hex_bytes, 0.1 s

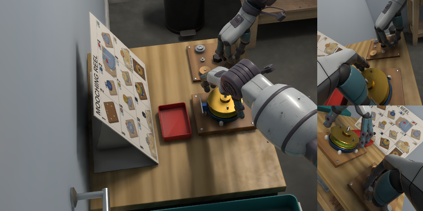R 169 1268 1274, 0 100 1, -90 0 -43, 6, tips 22 42 153, 35 68 155, 9 70 155. L 125 1242 1066, 10 99 6, 56 0 -83, 119, tips 21 14 152, 30 -129 154, 5 -130 154. Camera 1311, -5 76 65, 100 6 0

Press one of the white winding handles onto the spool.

80C80479E800800800FFF80080080080080080080080080080C80677E800800800000800800800800800800800800800
